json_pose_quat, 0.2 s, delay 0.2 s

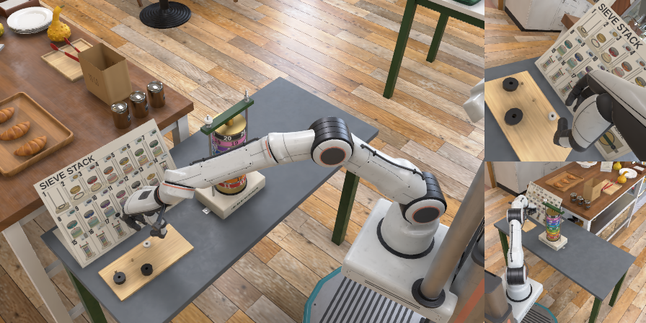R 741 411 68, -1 -1 -100, 98 18 -1, 18, tips 24 39 155, 24 94 156, 9 61 105, -14 57 94, -31 56 85. Base. Camera 7 1006 1303, 38 -59 -72, -84 -54 0
{"arm": {"position": [0.741, 0.411, 0.068], "rotation": [0.003, -0.641, -0.767, 0.006], "gripper": 0.018, "thumb": [0.024, 0.039, 0.155], "index": [0.024, 0.094, 0.156], "middle": [0.009, 0.061, 0.105], "ring": [-0.014, 0.057, 0.094], "little": [-0.031, 0.056, 0.085]}, "base": [0.000, 0.000, 0.000]}

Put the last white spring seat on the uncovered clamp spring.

{"arm": {"position": [0.744, 0.419, 0.041], "rotation": [0.004, -0.636, -0.771, -0.002], "middle": [0.009, 0.062, 0.105], "ring": [-0.014, 0.057, 0.093], "little": [-0.030, 0.056, 0.085]}}
